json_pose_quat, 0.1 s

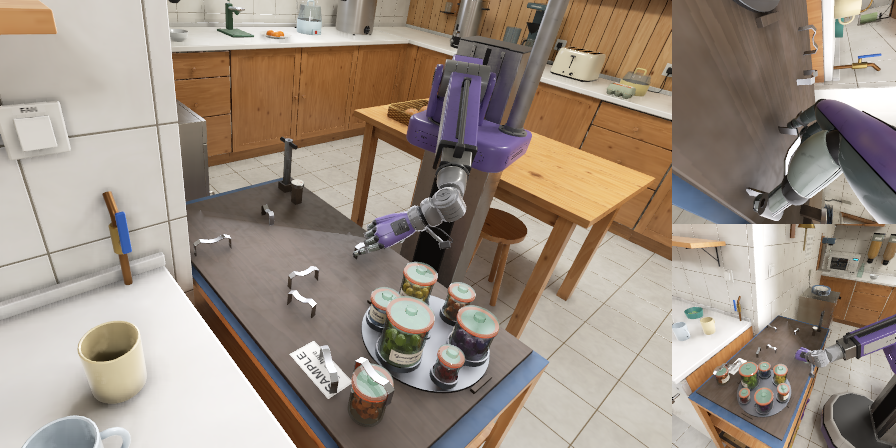R 563 78 35, -15 -63 -76, 97 -22 0, 60, tips 15 -6 122, 16 102 119, 6 36 84, -9 31 76, -18 32 68. Base. Camera 1367 521 674, -69 -49 -54, -63 77 11
{"arm": {"position": [0.563, 0.078, 0.035], "rotation": [0.213, 0.735, 0.585, -0.269], "gripper": 0.060, "thumb": [0.015, -0.006, 0.122], "index": [0.016, 0.102, 0.119], "middle": [0.006, 0.036, 0.084], "ring": [-0.009, 0.031, 0.076], "little": [-0.018, 0.032, 0.068]}, "base": [0.000, 0.000, 0.000]}

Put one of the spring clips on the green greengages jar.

{"arm": {"gripper": 0.044, "thumb": [0.016, 0.029, 0.121], "index": [0.017, 0.072, 0.123], "middle": [0.006, 0.034, 0.080], "ring": [-0.009, 0.030, 0.072], "little": [-0.016, 0.031, 0.064]}}
